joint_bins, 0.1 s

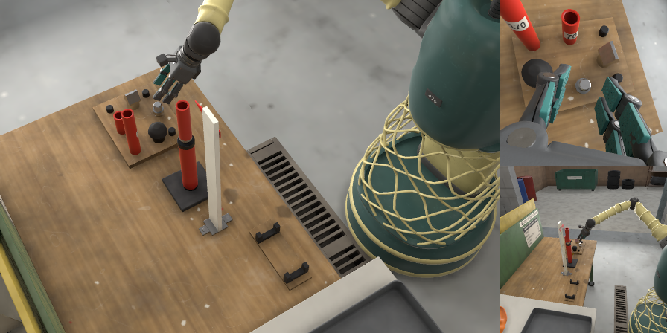R joints 135 58 41 105 77 67 79, 806 -477 137, 44 -29 -85, -56 -83 0, 45. Torso joints 453. Base. Camera 1371 641 1577, -35 -44 -83, -80 60 2

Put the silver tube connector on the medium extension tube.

127 128 127 128 128 128 130 103 128 128 128 128
